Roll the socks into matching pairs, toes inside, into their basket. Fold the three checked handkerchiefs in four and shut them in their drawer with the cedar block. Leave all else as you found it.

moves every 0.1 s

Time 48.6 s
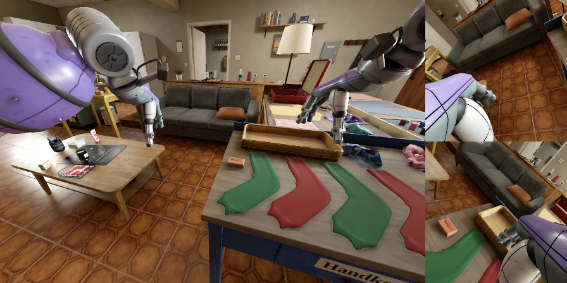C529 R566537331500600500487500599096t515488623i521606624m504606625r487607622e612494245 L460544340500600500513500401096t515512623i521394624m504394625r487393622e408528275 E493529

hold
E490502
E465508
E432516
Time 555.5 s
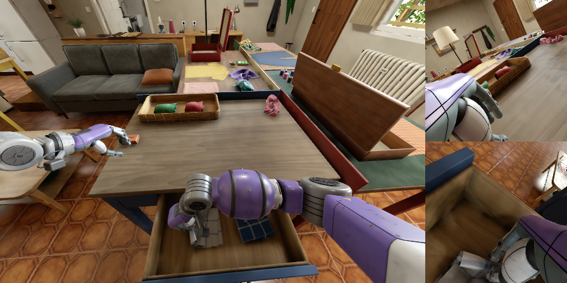C545 R480640285528596502404528492000t515538625i527550626m502547624r490543556e564584283 L423591331525593527468534411026t515474624i521433626m504432625r487432622e376535231 E495545

R492509499
R493510500500500499500
R492510499500500499500
R493509499501500499500
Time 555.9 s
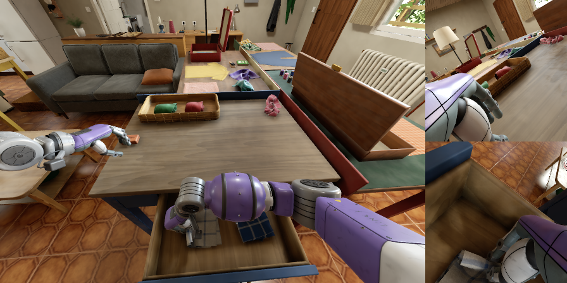C545 R478643284530596502405530492000t515538625i527550626m502547624r490543556e559585282 L423591331525593527468534411026t515474624i521433626m504432625r487432622e376535231 E495545

R495505499
hold
R500500501500500500500
hold
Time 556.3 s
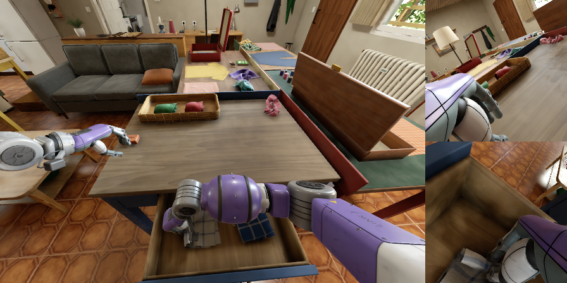C545 R476645284530595503405530492000t515538625i527550626m502547624r490543556e557586282 L423591331525593527468534411026t515474624i521433626m504432625r487432622e376535231 E495545

Rm503493495
R501499500t502515494i496495498m503499498r500499502
R501498500t501499498i497508500m502510500r500497506
R502497500500500501500t499487500i497517500m501520501r500498506
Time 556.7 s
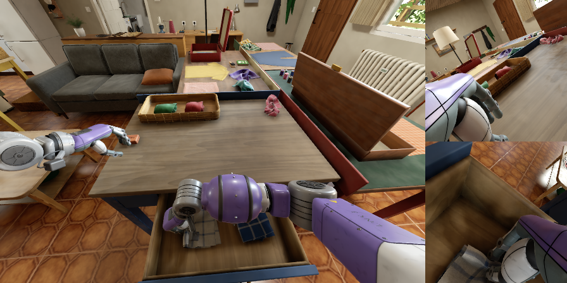C545 R476645284530595503405530492000t516539624i526552626m506551625r490542558e558586282 L424591331525593527468534411026t515474624i521433626m504432625r487432622e376535231 E495545

R502497500t499483501i499519500m501520501r500497507
R502497500t499485501i499515499r500499506
R501498500499500501500t500494500i499506499m500505500
Rt500499500
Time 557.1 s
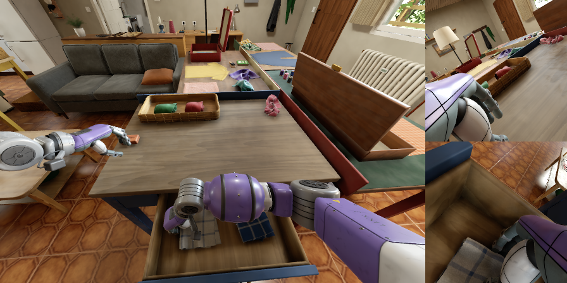C545 R477644284529596503405529492032t515523624i524570625m506571626r490540566e559585282 L424591331525593527468534411026t515474624i521433626m504432625r487432622e376535231 E495545

R500499500500500500500
hold
R500500500
R500500500500500501500
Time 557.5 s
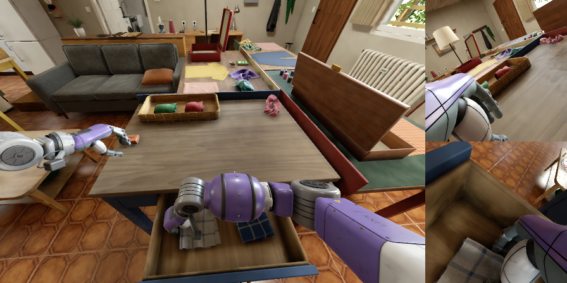C545 R477643284529596503405529492032t515524625i523570625m506571625r490540566e559585282 L424591331525593527468534411026t515474624i521433626m504432625r487432622e376535231 E495545

R498498500500500504500
R496496500499500508500e510499498
R495496499499500510500e512500497
R495496499499500510500
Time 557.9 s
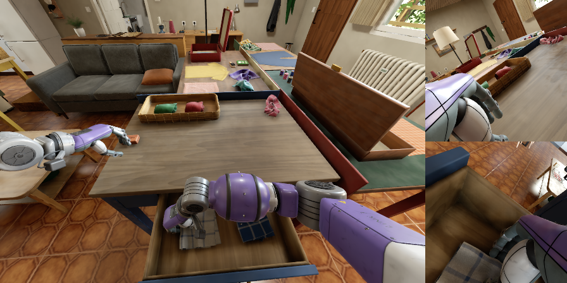C545 R475642284519598502402519492032t515524625i523570625m506570625r490540566e563585282 L423591331525593527468534411026t515474624i521433626m504432625r487432622e376535231 E495545

R495494499499500509500
R495491500499500508500
R495490500499500507500
R495489500500500507500
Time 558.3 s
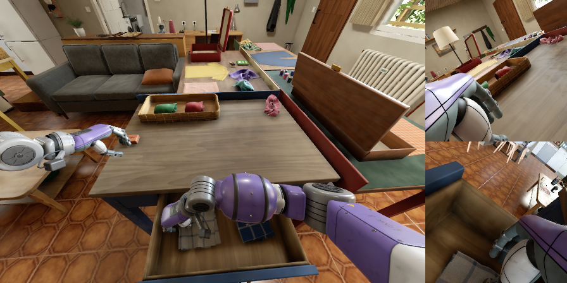C545 R472639284507600500401507491032t515524625i523570625m506570625r490540566e566586280 L424591331525593527468534411026t515474624i521433626m504432625r487432622e376535231 E495545

R496489500500500505500
R499489500
R500488500
R500488500500500501500
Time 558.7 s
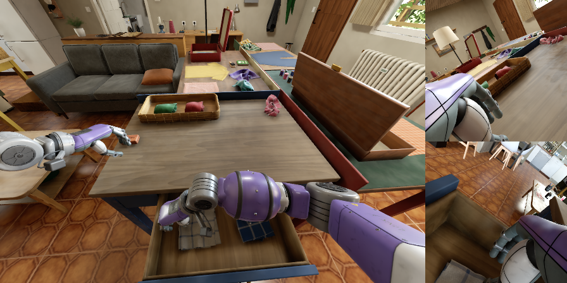C545 R471634284503600501400503491032t515524625i523570625m506570625r490540566e567585281 L424591331525593527468534411026t515474624i521433626m504432625r487432622e376535231 E495545

R500489500
R500488500500500501500
R500488500
R500488500499500501500
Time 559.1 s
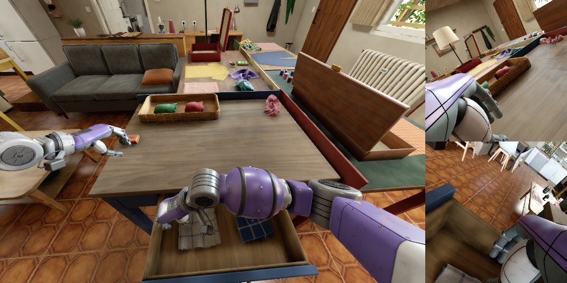C545 R471629284501600501400501491032t515524625i523570625m506570625r490540566e568584282 L423591331525593527468534411026t515474624i521433626m504432625r487432622e376535231 E495545

R501489500
R500489500500500501500
R500493500
hold
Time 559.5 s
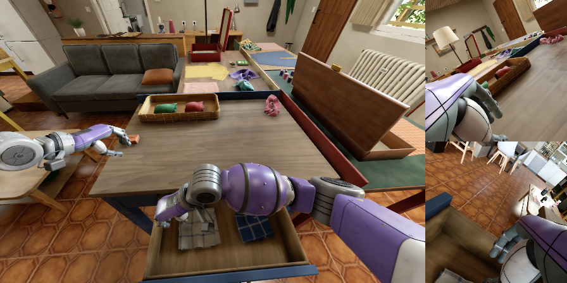C545 R471624284500600500400500491032t515524625i523570625m506570625r490540566e569582283 L423591331525593527468534411026t515474624i521433626m504432625r487432622e376535231 E495545

R500500500
hold
R501499501
R511492504
R521485507
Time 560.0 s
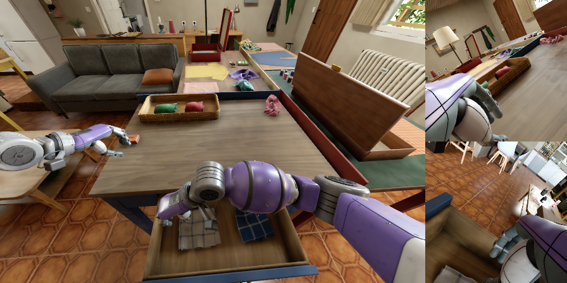C545 R474622285500600500400500491032t515524625i523570625m506570625r490540566e571582283 L424591331525593527468534411026t515474624i521433626m504432625r487432622e376535231 E495545

R527482509
R527482510
R526482510
R526482509
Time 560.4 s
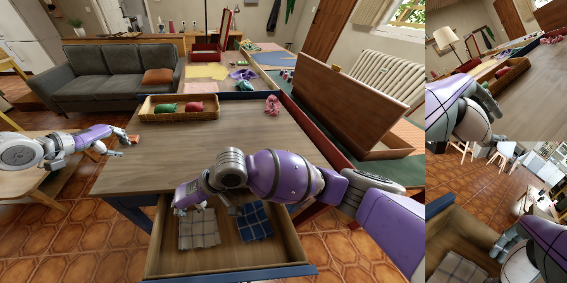C545 R486614289499600500400499491032t515524625i523570625m506570625r490540566e581576283 L424591331525593527468534411026t515474624i521433626m504432625r487432622e376535231 E495545

R526482509
R527481509
R527482509e523480497
R527483509
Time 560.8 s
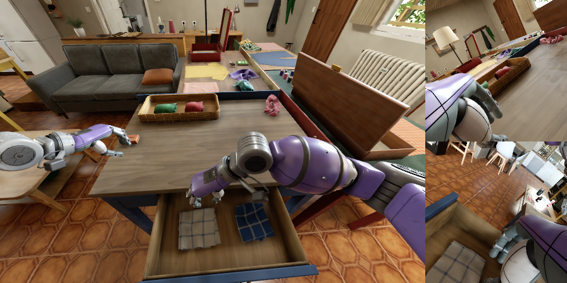C545 R498606293499600500400500491032t515524625i523570625m506570625r490540566e592568281 L424591331525593527468534411026t515474624i521433626m504432625r487432622e376535231 E495545

R528489508
R529495507
R531497506
R531497505
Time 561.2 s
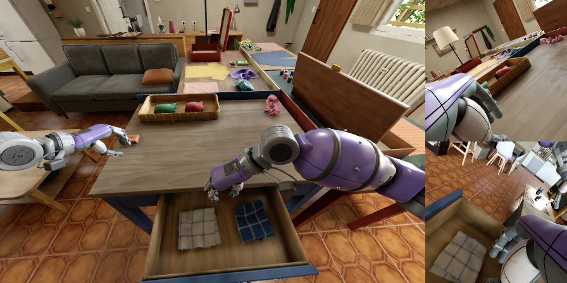C545 R510603296499600500400499491032t515524625i523570625m506570625r490540566e602562275 L424591331525593527468534411026t515474624i521433626m504432625r487432622e376535231 E495545

R531497506
R531498506
R531498506
R529498505
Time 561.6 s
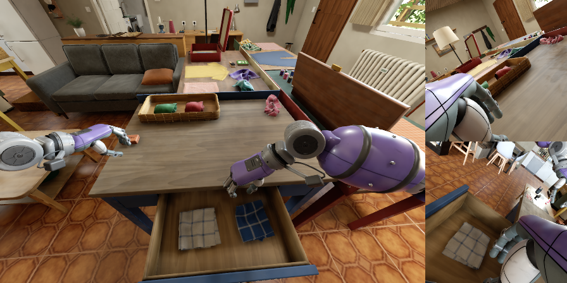C545 R524602298499600500400499491032t515524625i523570625m506570625r490540566e611556268 L424591331525593527468534411026t515474624i521433626m504432625r487432622e376535231 E495545

R518498503
hold
hold
R500500500
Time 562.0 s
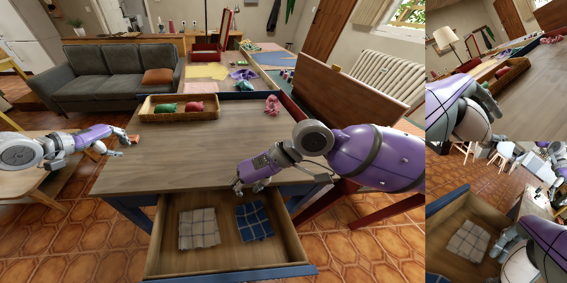C545 R527602299500600500400500491032t515524625i523570625m506570625r490540566e613554265 L424591331525593527468534411026t515474624i521433626m504432625r487432622e376535231 E495545

R501502499t500497500i500502501m500502500
R501512494500499500500t500492500i500507501m500507500
R501522488500498500500i500507500
R502526486500498500500
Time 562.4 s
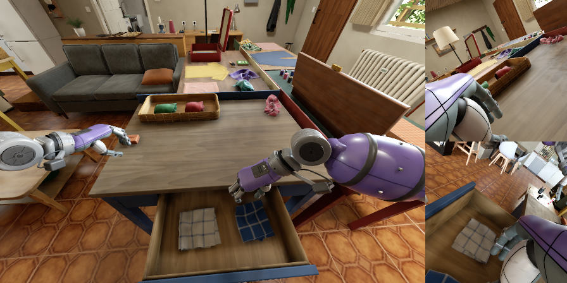C545 R527608295500600500401500489045t515517625i523577626m506577626r490540566e614556263 L424591331525593527468534411026t515474624i521433626m504432625r487432622e376535231 E495545

R502526486500498500500
R502526485500498500500
R502527486500498500500
R501527492e499505497
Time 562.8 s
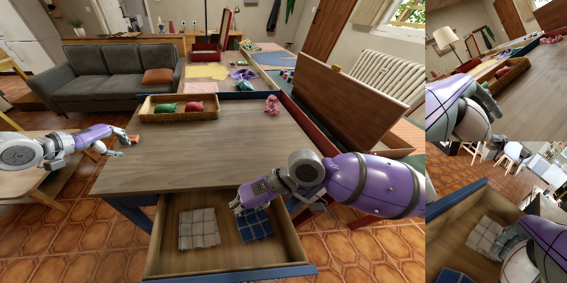C545 R528620289500600500401500487047t515516625i523578625m506577626r490540566e615559260 L424591331525593527468534411026t515474624i521433626m504432625r487432622e376535231 E495545

R501528497500499500500
R500527500
R500527499
R500526500
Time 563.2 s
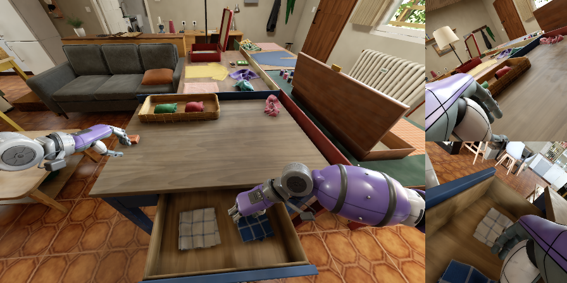C545 R528630289500600500401500486047t515516625i523578625m506577626r490540566e613563259 L423591331525593527468534411026t515474624i521433626m504432625r487432622e376535231 E495545

R500527500
R500528500
R500525500
R500515500
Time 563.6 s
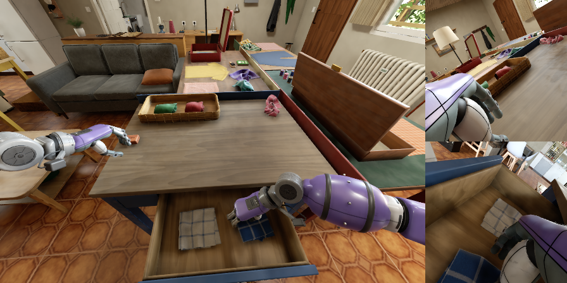C545 R528643289500600500401500486047t515516625i523578625m506577626r490540566e610568259 L424591331525593527468534411026t515474624i521433626m504432625r487432622e376535231 E495545

hold
hold
hold
hold
R500503501
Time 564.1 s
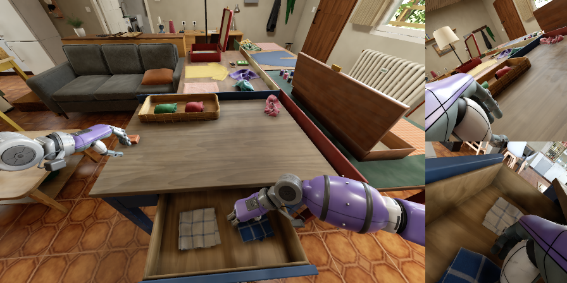C545 R528643289500600500401500486047t515516625i523578625m506577626r490540566e610569259 L423591331525593527468534411026t515474624i521433626m504432625r487432622e376535231 E495545

R500506501
R500508500
R500508500
R500508500
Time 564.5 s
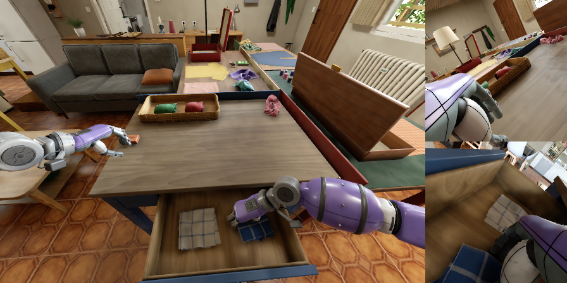C545 R528647289500600500401500486047t515516625i523578625m506577626r490540566e609570259 L423591331525593527468534411026t515474624i521433626m504432625r487432622e376535231 E495545

R500507500
hold
R501504499
hold
hold
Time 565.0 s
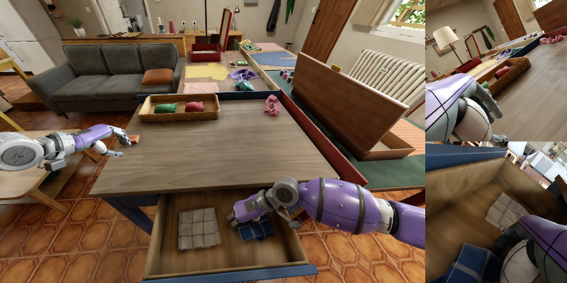C545 R528647290500600500401500486047t515516624i523578625m506577626r490540566e609571259 L423591331525593527468534411026t515474624i521433626m504432625r487432622e376535231 E495545

Rt499502500m500499500
Rt500506500i500495500m500495500
hold
Rm500495500
Ri500496500m500495500
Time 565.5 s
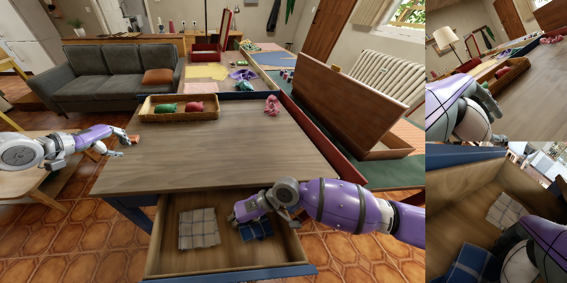C545 R529647290501600500401501486040t515517624i523573625m506573626r490540566e609571259 L423591331525593527468534411026t515474624i521433626m504432625r487432622e376535231 E495545

Rt500501500i500496500m500495500
Ri500496500m500495500
Ri500496500m500494500
Rt500501500i500496500m500494500
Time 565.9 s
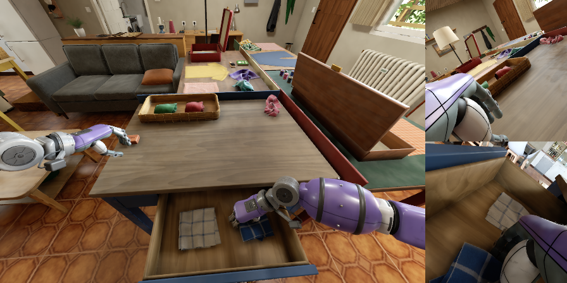C545 R529647290501600500401501486036t515517624i523569625m506566626r490540566e609571259 L424591331525593527468534411026t515474624i521433626m504432625r487432622e376535231 E495545

Ri500496500m500494500
Ri500496500m500494500
Ri500496500m500494500
Ri500496500m500494500
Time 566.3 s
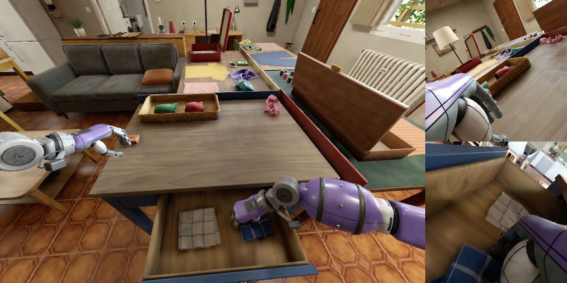C545 R529647290500600500401501486030t515517624i523564625m506560626r490540566e609571259 L424591331525593527468534411026t515474624i521433626m504432625r487432622e376535231 E495545

Ri500496500m500494499
Ri500496500m500494499
Ri500495500m500494500
Ri500495500
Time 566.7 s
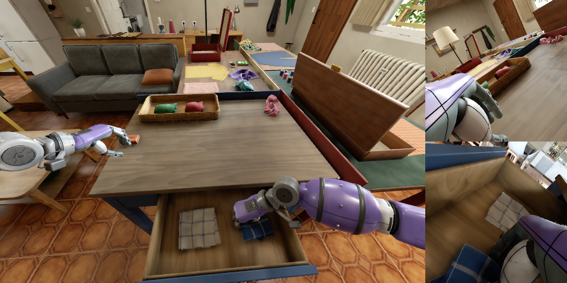C545 R529647290500600500401501486024t515517624i523559625m506552625r490540566e609571259 L424591331525593527468534411026t515474624i521433626m504432625r487432622e376535231 E495545

Ri500495500m500495500
Ri500495500
Ri500495500
Ri500495500
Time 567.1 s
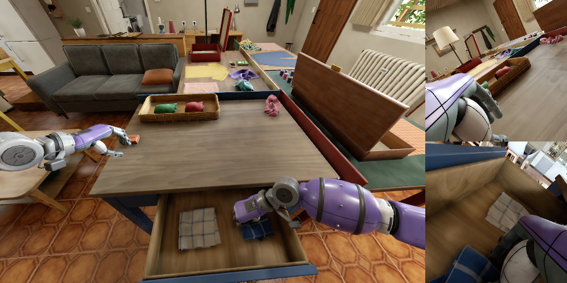C545 R528647290500600500401500486018t515517624i524553626m506547625r490540566e609571259 L424591331525593527468534411026t515474624i521433626m504432625r487432622e376535231 E495545

Ri500494499m500499500
Rt500507500i500498499
Rt500516498i499495498m499495498r500501498
Rt501524495i498494497m499492495r500500497
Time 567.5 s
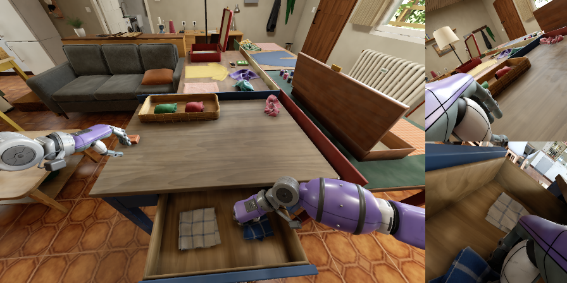C545 R529647290501600500401501486013t515519625i523548625m506546625r490540566e609571259 L423591331525593527468534411026t515474624i521433626m504432625r487432622e376535231 E495545

Rt502527493i497491496m499490494
R499503499i497492497r500500497
Rt502519495m499493496r500500497
Rt502519495i498492497
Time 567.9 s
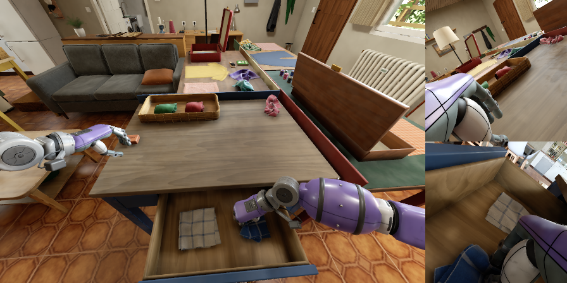C545 R528648289500600500401500486001t515529623i522545624m505543624r490540563e609571259 L424591331525593527468534411026t515474624i521433626m504432625r487432622e376535231 E495545

Rt502520495r500500497
Ri498492496
Rt502521494r500501497
Rr500501497
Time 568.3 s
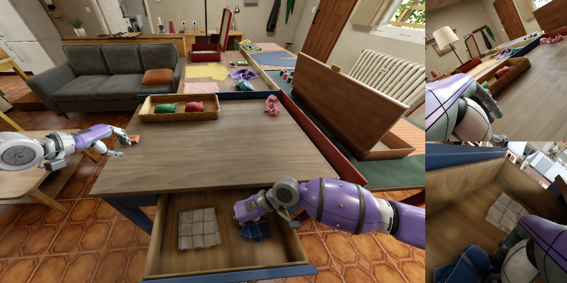C545 R528648290500600500401500486001t515529624i522546624m505544624r490540559e609571259 L423591331525593527468534411026t515474624i521433626m504432625r487432622e376535231 E495545

hold
Rr500501498
Rr500501499
Rr500502499
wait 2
R499498499
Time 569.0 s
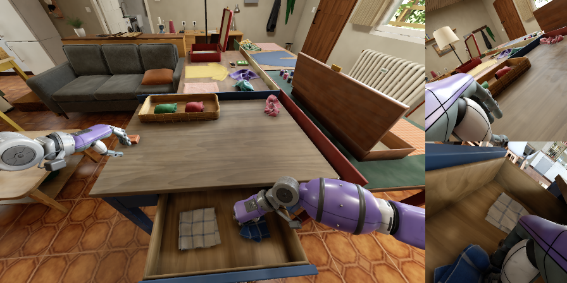C545 R528648290500600500401500486001t515529624i522546624m505544624r490543556e609571259 L423591331525593527468534411026t515474624i521433626m504432625r487432622e376535231 E495545

R499492499
R499488500
R500487500
R500487500
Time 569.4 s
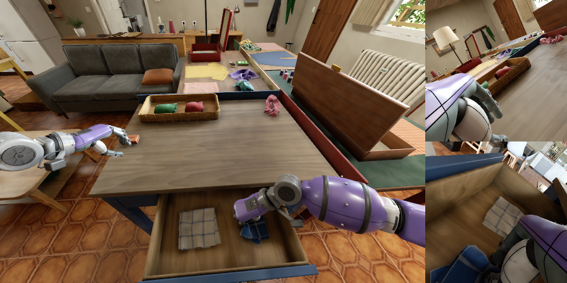C545 R528643289500600500401500486000t515530624i522546624m505544624r490543556e610569259 L424591331525593527468534411026t515474624i521433626m504432625r487432622e376535231 E495545

R499487500
R499487500
R499487500
R500486500
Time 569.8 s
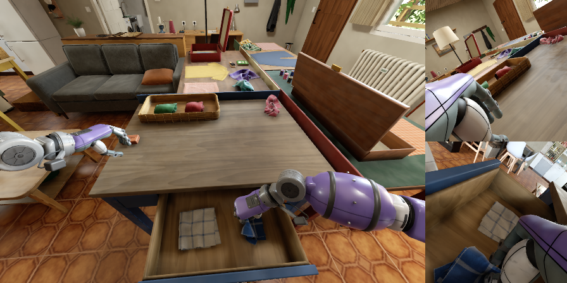C545 R528638289500600500401500486000t515530624i522546624m505544624r490543556e611567259 L423591331525593527468534411026t515474624i521433626m504432625r487432622e376535231 E495545

R501485500
R501485500
R501485500500501500500
R501486501
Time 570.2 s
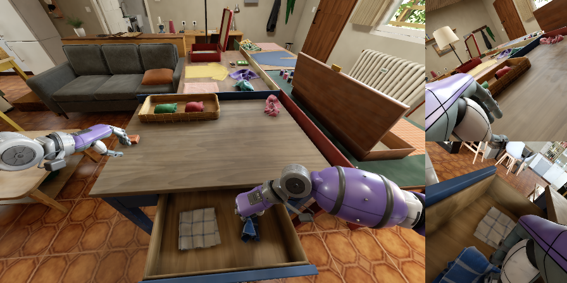C545 R528631289500600500401500487000t515530624i522546624m505544624r490543556e613564259 L423591331525593527468534411026t515474624i521433626m504432625r487432622e376535231 E495545

R501485500
R501485500e504490502
R501485500
R501485501
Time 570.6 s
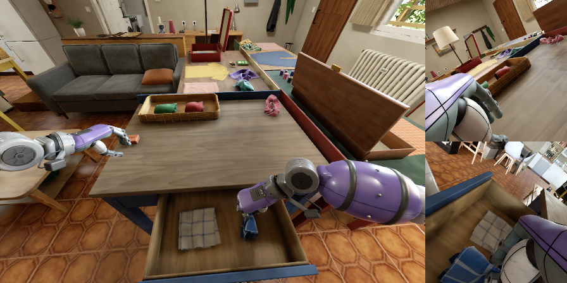C545 R529624289500600500401500487000t515530624i522546624m505544624r490543556e614560259 L424591331525593527468534411026t515474624i521433626m504432625r487432622e376535231 E495545

R501484500500501500500
R501485500
R501487500
R500492500
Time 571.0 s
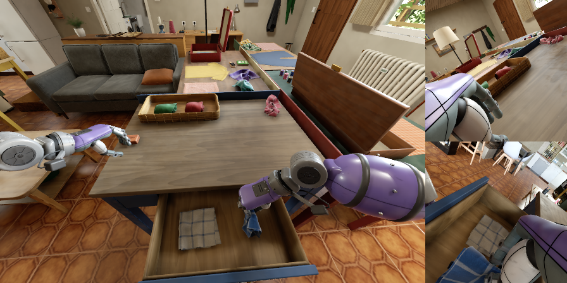C545 R529618289500600500401500488000t515530624i522546624m505544624r490543556e616557259 L424591331525593527468534411026t515474624i521433626m504432625r487432622e376535231 E495545

R500497500
hold
hold
hold
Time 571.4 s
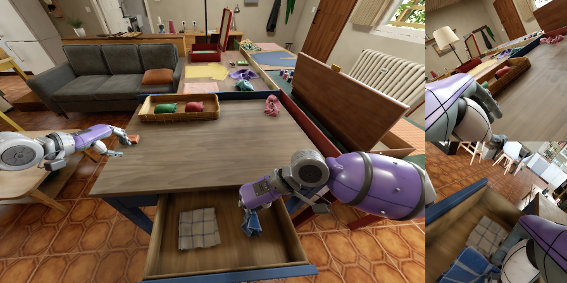C545 R529617289500600500401500488000t515530624i522546624m505544624r490543556e616557259 L423591331525593527468534411026t515474624i521433626m504432625r487432622e376535231 E495545

hold
hold
hold
hold
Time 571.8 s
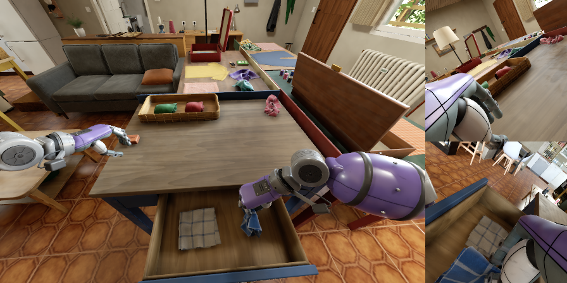C545 R529617289500600500401500488000t515530624i522546624m505544624r490543556e616557259 L423591331525593527468534411026t515474624i521433626m504432625r487432622e376535231 E495545

hold
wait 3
R507500501
R514500501
R517500501
